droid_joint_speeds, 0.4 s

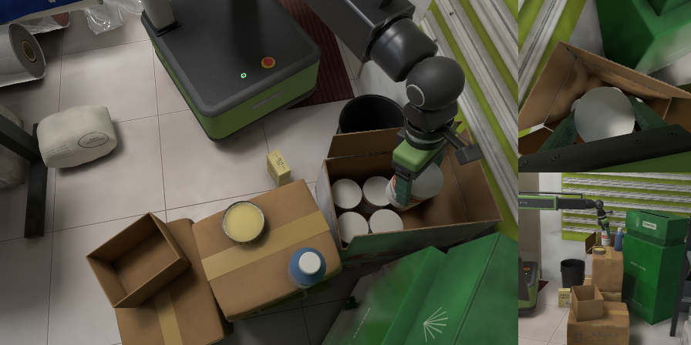R joints 0 179 4 -71 167, 833 15 561, 32 7 -94, 20 -98 0, 83. Torso joints 304. Camera 881 -348 1206, -34 16 -93, 52 85 -5

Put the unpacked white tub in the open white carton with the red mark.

[0.00, 0.000, 0.00, 0.00, 0.00, 0.30, -0.100]
